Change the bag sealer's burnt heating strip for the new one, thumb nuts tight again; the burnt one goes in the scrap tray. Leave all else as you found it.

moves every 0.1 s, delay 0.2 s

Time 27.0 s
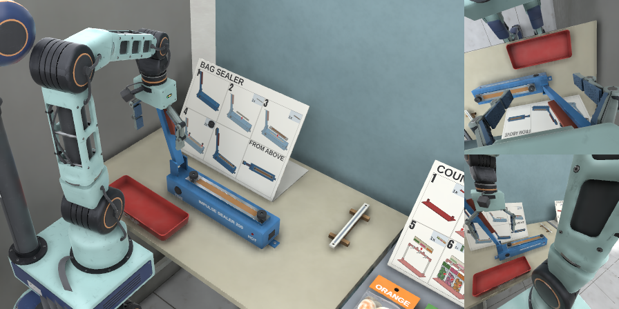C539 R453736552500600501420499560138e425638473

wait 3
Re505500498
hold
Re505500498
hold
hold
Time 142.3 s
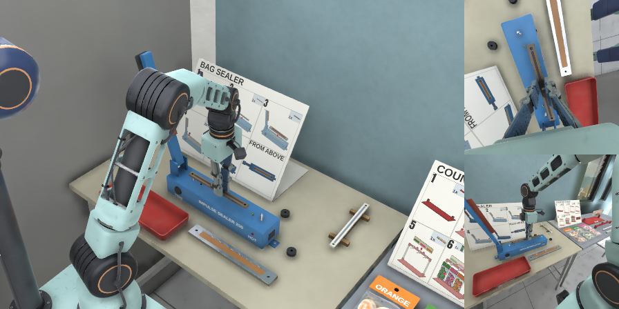C539 R487762530500600500437500423015e465644459

R439500508
R440500513
R443503515
R450515514
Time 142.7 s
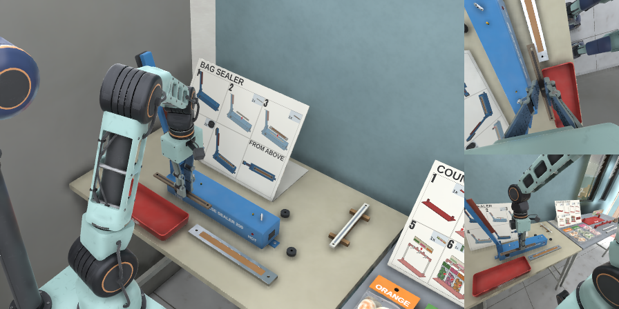C539 R461761532501600500437500423015e456642459

R461530511
R477543507
R493547503
R500538500
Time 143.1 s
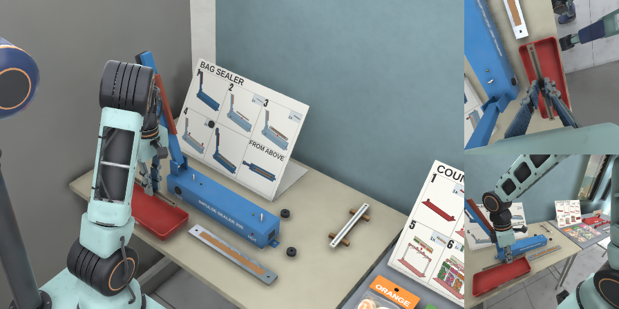C539 R444771536500600499437499423015e457647470

R501524500
R501514500
R501509500
hold
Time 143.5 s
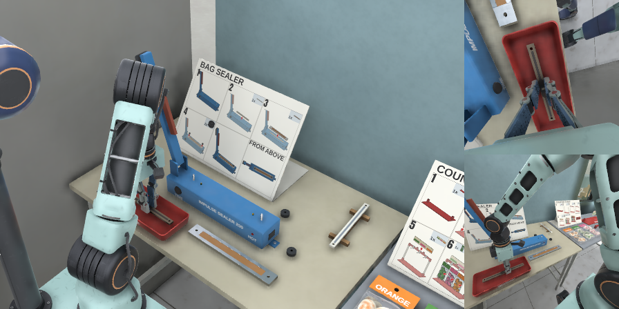C539 R443785536500600500437499423015e459651478

hold
R500502500500500500512
hold
hold
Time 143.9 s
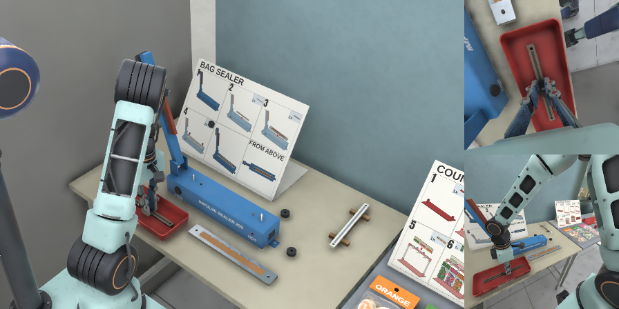C539 R444786536500600500437500423015e459651479

hold
R500499499
R500491499
R500480500
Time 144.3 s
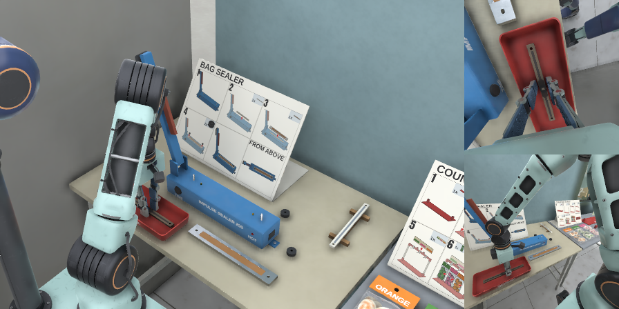C539 R444786536500600500437500423027e459651478

R501463500
R504450500500501500500
R516450498500505500500
R532461495499510500500
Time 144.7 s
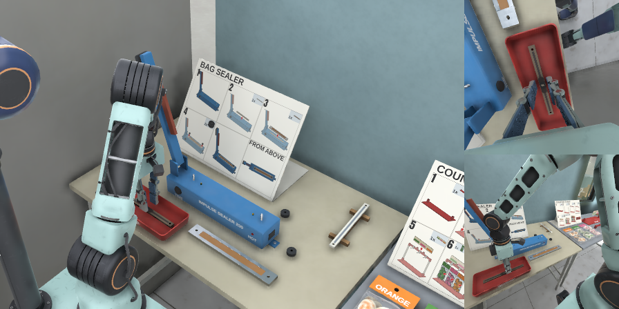C539 R444772536500600501436500423027e456646468

R550477493499515500500
R560492492499519500505
R564500492500520500500
R565501491500521500500
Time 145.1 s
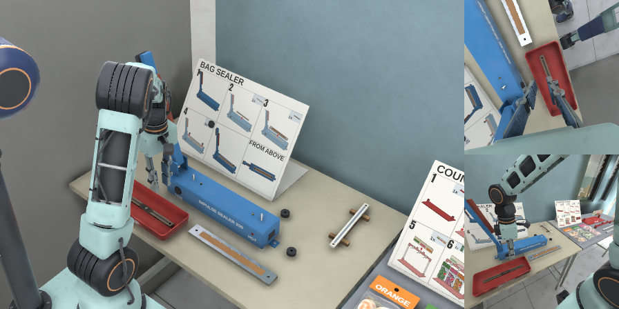C539 R463761534500600500422500438027e457643460

R564500491500520500500
R564500492500520500500
R564501492500520499500
R564501491499520499500
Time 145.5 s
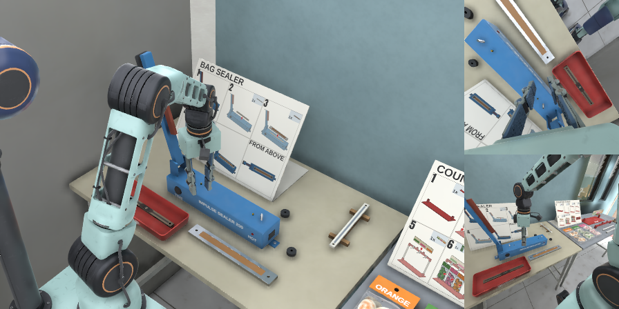C539 R488761532499600500408499461032e465645461

R563500492500520499500e528512504
R563500492500520499500
R564500491500520499500
R564500492500520499500
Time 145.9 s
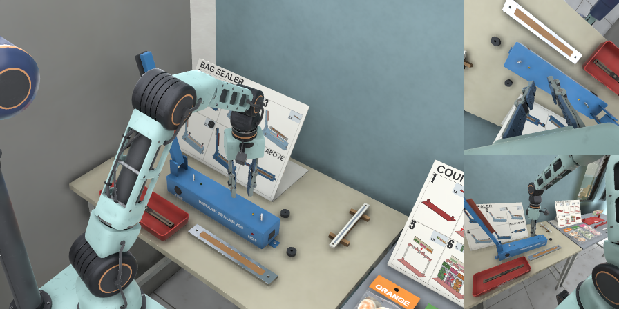C539 R516761529499600500400499490032e477650463

R564500491500521499500
R563501492500520499500
R563501492500520499500
R565501491500520499500
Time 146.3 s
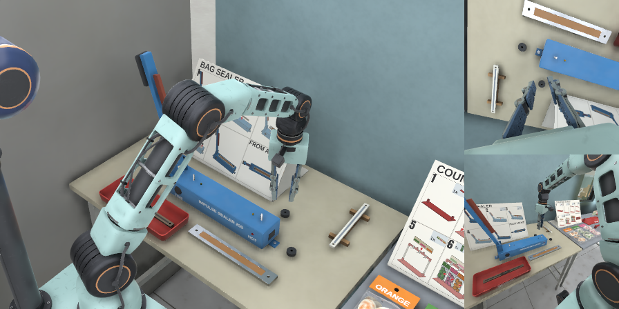C539 R544761526499600500402499521032e490660467

R564501491501521499500
R561505492501520499500
R549521494500515499500
R532537497500509499500
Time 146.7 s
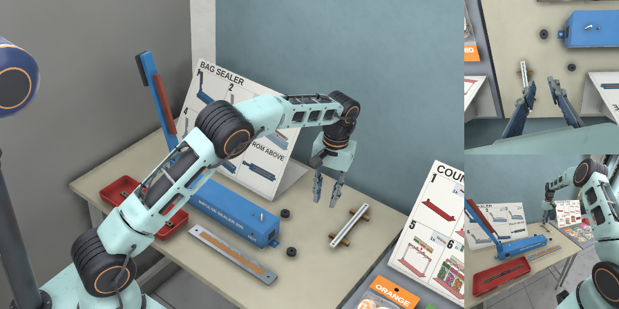C539 R571761523499600500413499549032e505678472

R516537499500505499500
R505525500
R500512501
hold
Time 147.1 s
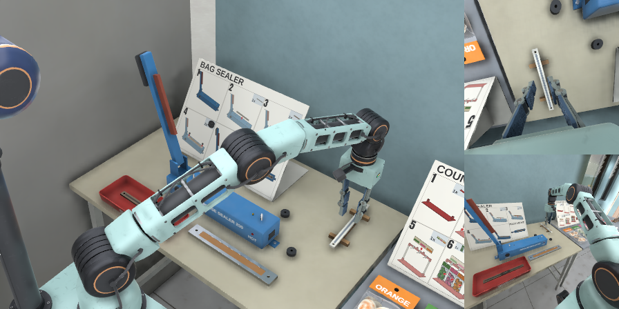C539 R583774522499600500420499560032e512691474

hold
hold
hold
R500505502500500500495
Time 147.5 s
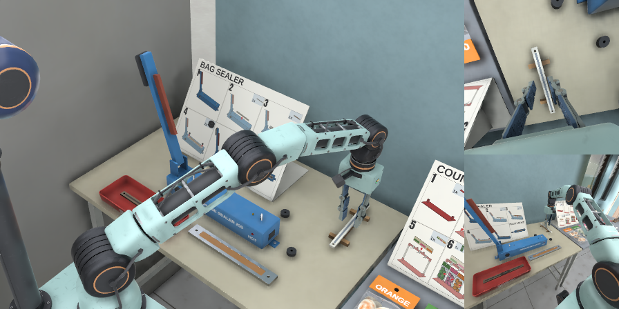C539 R583776522500600500420500560032e512690474

R500511504
R500514504500499500500
R500514503
R499512502
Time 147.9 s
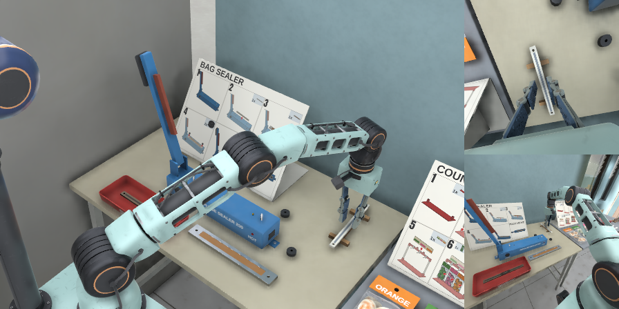C539 R583780524500600500420500559027e512693475

R499510501
R500505500
hold
hold
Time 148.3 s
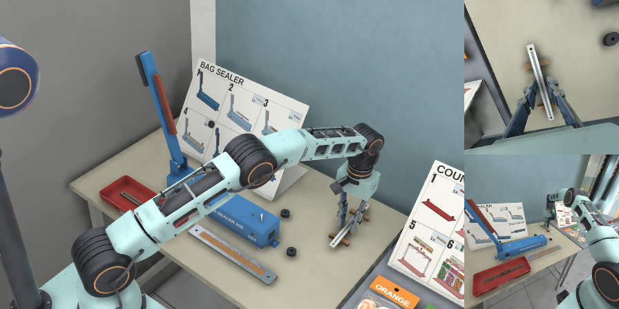C539 R583784524500600500419500559027e513694476

R500499500500500500481
hold
hold
hold
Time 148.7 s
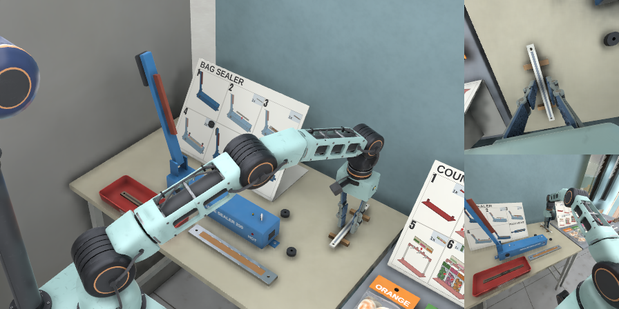C539 R583784524500600500419500559015e513694476

hold
hold
hold
hold
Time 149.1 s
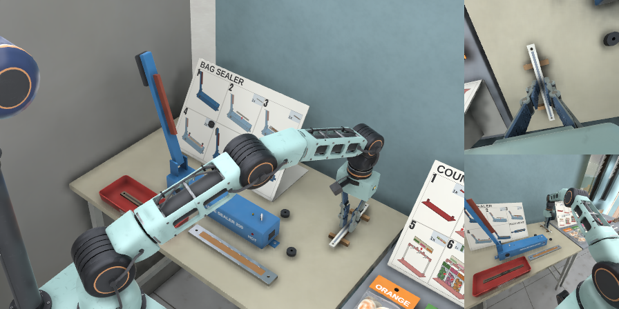C539 R583784524500600500419500559015e513694475

R500492500
R500483500
R500470500
R499462500500500500500
R495458499500499500500
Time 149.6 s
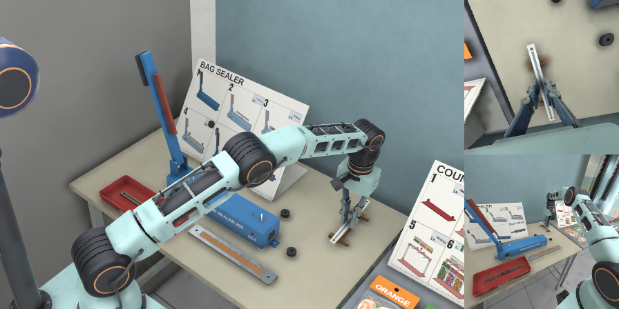C539 R583775524500600500419500559015e512691475

R486462498500496500500
R470475496500488500500
R455489494500481500500
R445496495500478500500
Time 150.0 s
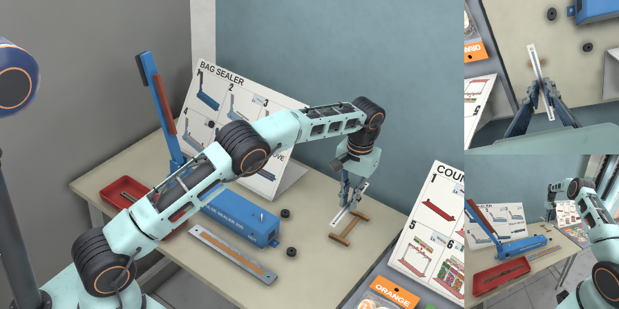C539 R577762523500600500415500552015e506679472

R441498500500479501500
R439500505499473501500
R439501510499465501500
R440500514499461501500
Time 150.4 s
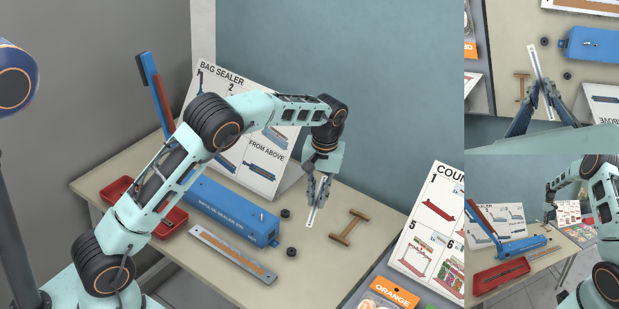C539 R552761522501600501402501520015e491660465

R442500516499462501500
R441500517499463501500
R442500517500465501500
R445500518500466501500
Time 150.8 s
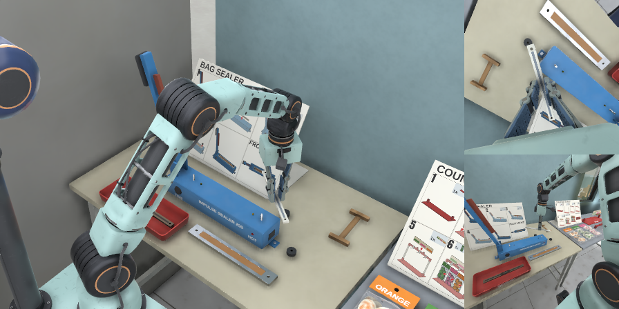C539 R526761528501600500407501463015e481652463

R449500517500468501500e489494498
R461505513500476501500
R476511507500486501500
R489515504500494501500
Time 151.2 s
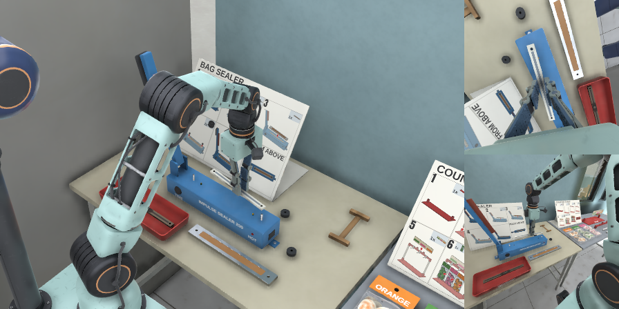C539 R503762534501600500434500425015e475649462

R497515501
R500510500
hold
hold
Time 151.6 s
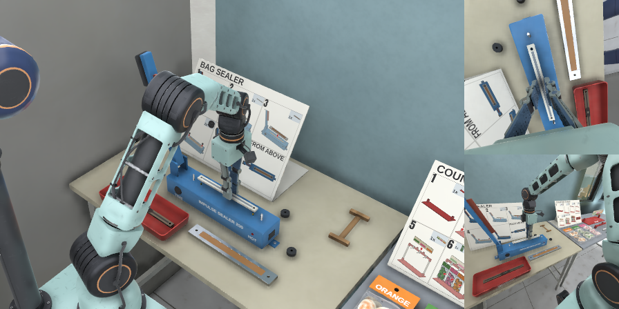C539 R501768534500600500437500423015e476651464

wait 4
R499503500
R499506499
R499507499
R500506500
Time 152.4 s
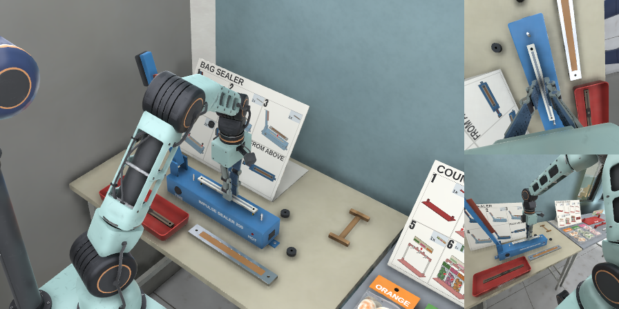C539 R501768534500600500437500423015e477651465

R500506500
R500505500
R500503500
hold
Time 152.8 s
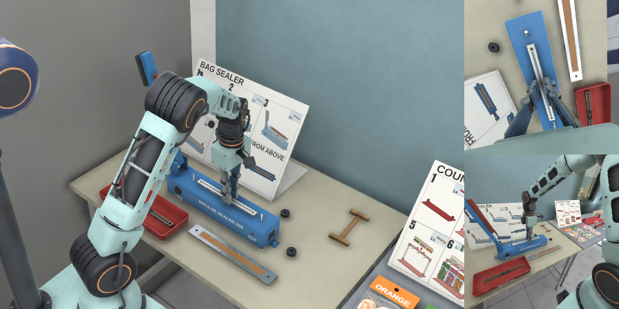C539 R501771534500600500437500423015e477651465

hold
R500501500500500500512
hold
hold
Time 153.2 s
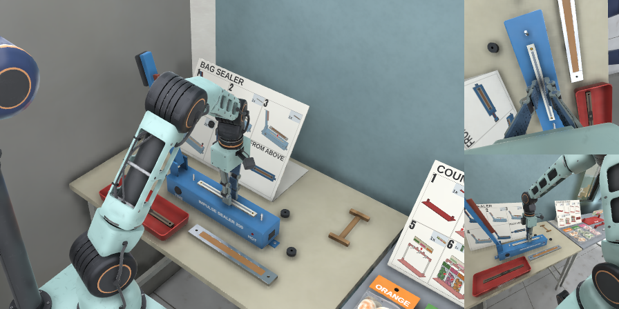C539 R501772534500600500437500423017e477651466

hold
R500495500
R500487500
R501479491501500500505
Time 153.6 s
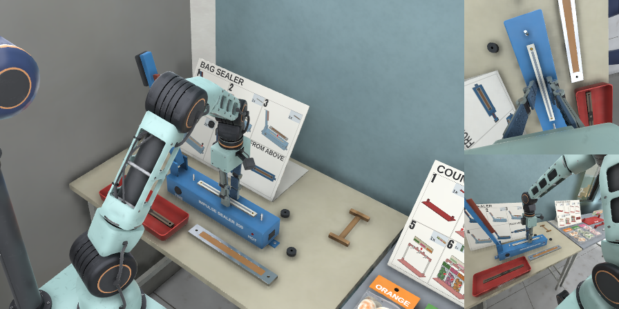C539 R501772534500600500437500423027e477651465

R503473475
R506477458500500500514
R508490446
R509500439499500501515
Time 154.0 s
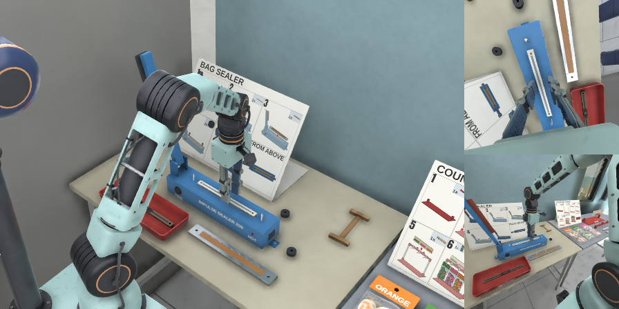C539 R502762527501600501437501423034e470645456

R509504437
R507516448
R504535467
R502542483
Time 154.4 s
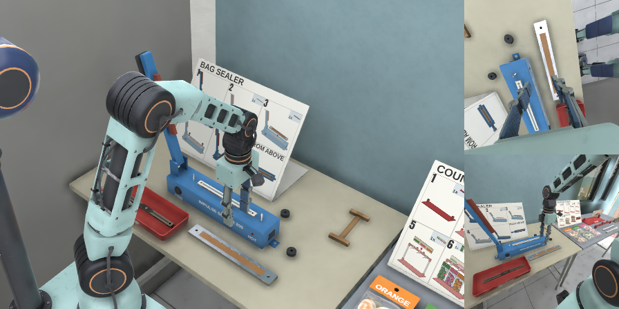C539 R507762502500600501437501423053e462641445

R501533494
R500519499
hold
R500501500
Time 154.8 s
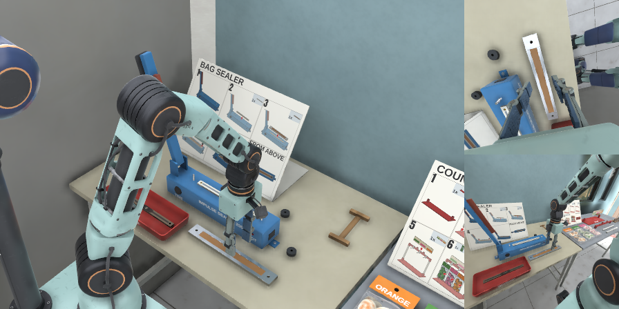C539 R508778495500600500437500423053e471644448

hold
hold
hold
R500506500500500500495
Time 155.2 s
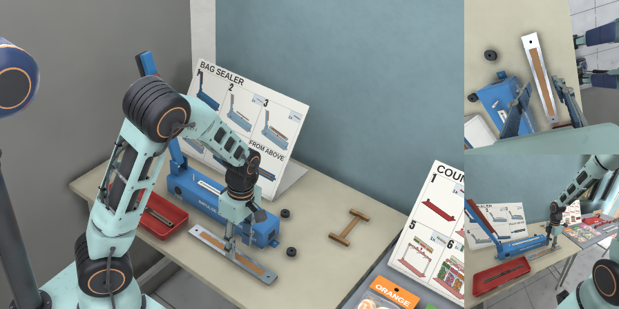C539 R508778495500600500437500423053e471644448

R500512500
R500515500
R500515500
R499514500
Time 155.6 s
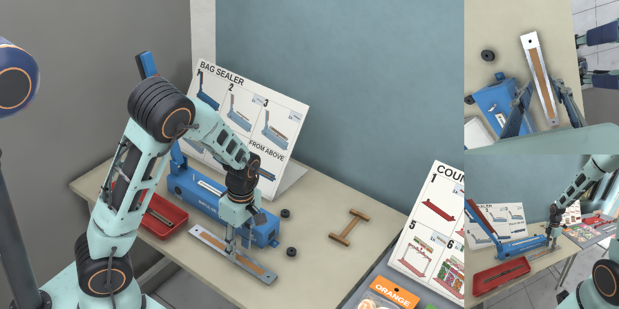C539 R508782495500600500437500423048e474645449

R499511501
R500506500
hold
hold
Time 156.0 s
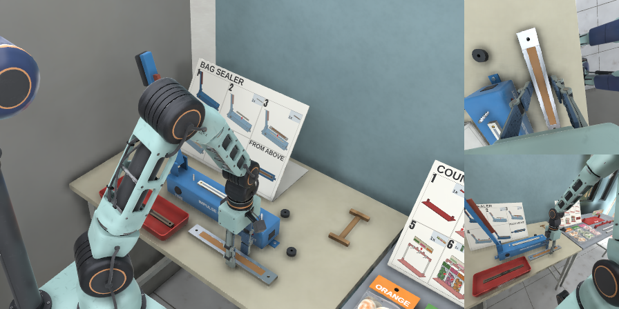C539 R508787495500600500437500423048e477647451

R500500500500500500480
hold
hold
hold
hold
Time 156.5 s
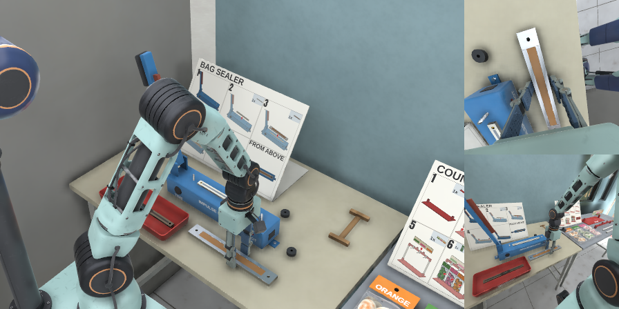C539 R508787495500600500437500423037e477647451

hold
hold
hold
R500491500
R500480500
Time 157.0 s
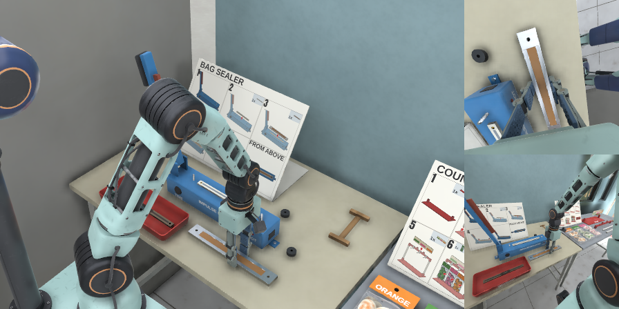C539 R508787495500600500437500423037e477647451

R500467500
R500459500
R500455503
R499458510
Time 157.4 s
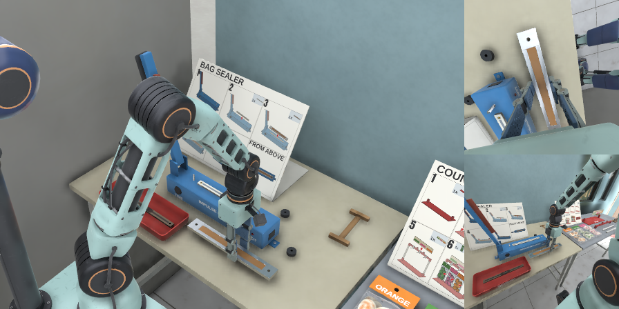C539 R508777495500600500437500423037e468642446

R497471528
R496485547
R495494560
R494498561
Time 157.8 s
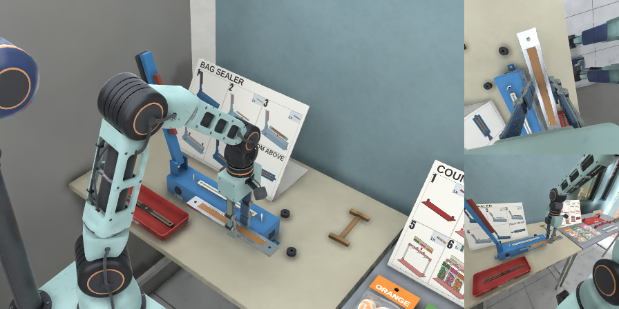C539 R506761506500600500437500423037e464641448

R495501555
R496503544
R498508527
R499511511
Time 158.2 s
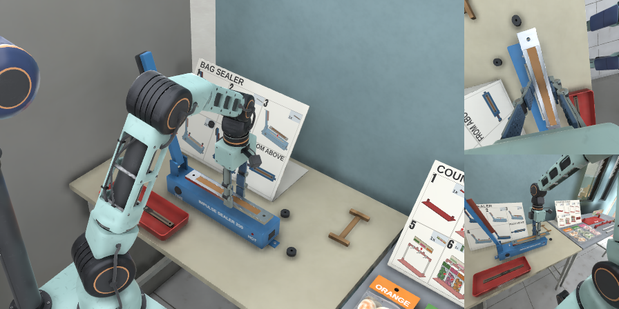C539 R504761528500600499437499423037e474648460

R500508502
hold
hold
hold
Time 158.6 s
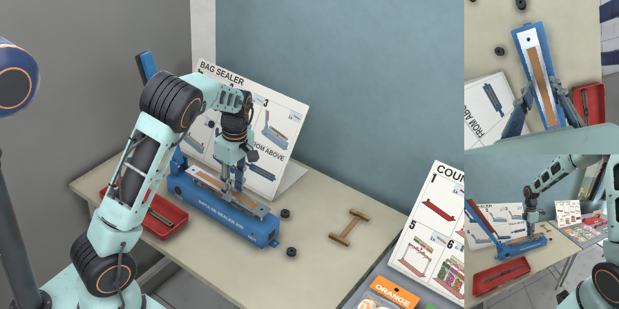C539 R503765533500600500437500423037e475649462

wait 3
R500501500
R500503500
R500505500
R500505500
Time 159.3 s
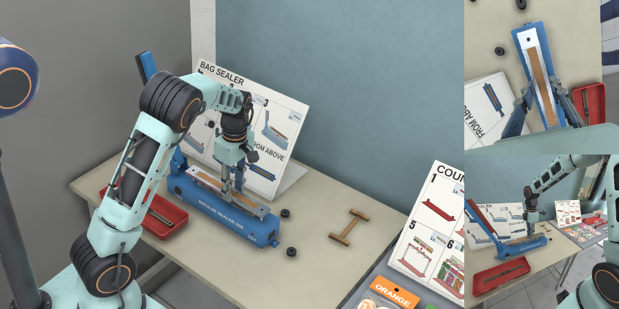C539 R503765533500600500437500423037e476649462

R500505500
R500505500501500500500
R500505500
R500505500
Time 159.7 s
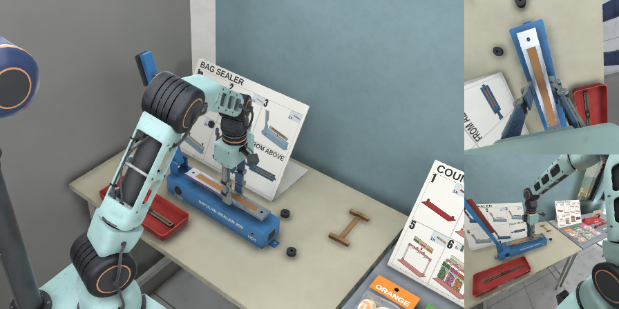C539 R503768533500600500437500423037e476650463

R500505500
R500505500
R500505500
R500505500
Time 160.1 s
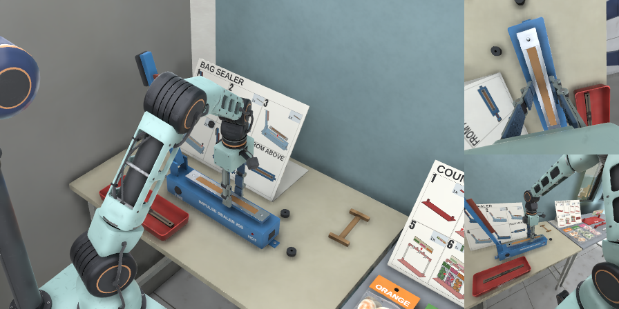C539 R503770532500600500437500423037e477651464

R500504500
hold
hold
hold
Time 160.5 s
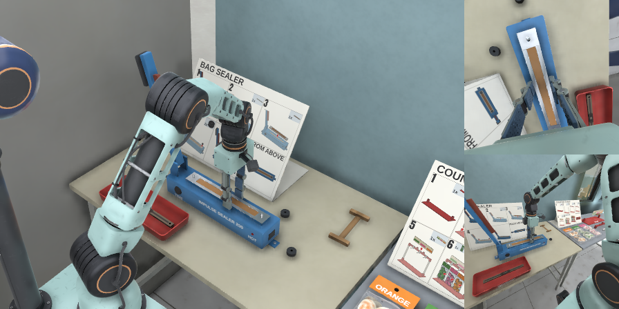C539 R503772533500600500437500423037e478651464

hold
R500501500500500500511
hold
R500500500
hold
R500495499
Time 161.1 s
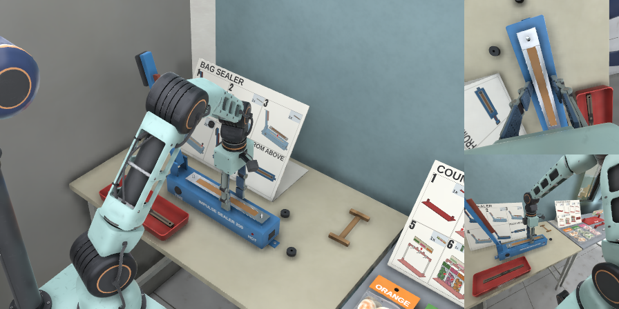C539 R503772533500600500437500423048e478651465

R500487500
R507478500500494500500
R519473502500484500500
R535478503500470500494
